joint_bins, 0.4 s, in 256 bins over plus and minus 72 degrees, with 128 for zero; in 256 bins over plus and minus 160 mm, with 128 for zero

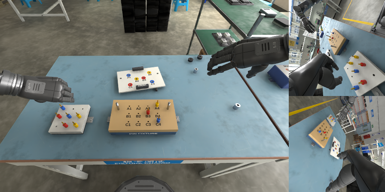R joints 96 77 -66 118 107 -67 -47, 448 -270 1004, 42 -7 -91, 16 99 0, 96, tips 15 -12 123, 21 106 124, 4 106 125, -13 107 122, -28 104 102. L joints 103 86 -93 121 114 -53 -72, 416 284 902, 42 -1 -91, 2 100 0, 11, tips 15 -28 124, 15 -65 126, 6 -43 74, -10 -40 66, -21 -39 59. Torso joints 202. Base. Head 0 44. Camera 140 0 1280, 62 0 -79, 0 -100 0

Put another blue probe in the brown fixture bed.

128 128 128 128 128 128 128 255 128 128 128 128 128 128 128 128 128 128 128 128 128 128 128 119 132 124 118 134 133 108 30 128 128 128 128 128 128 128 128 128 128 128 128 128 128 128 128 128 128 128 128 128
